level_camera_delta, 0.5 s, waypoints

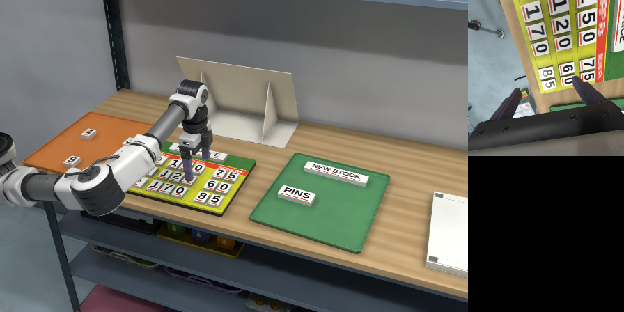R -110 784 1156, 1 100 1, 37 -1 93, 101. Base. Camera 1801, -1 55 84, 100 1 0

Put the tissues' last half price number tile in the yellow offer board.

R446455520500500500509
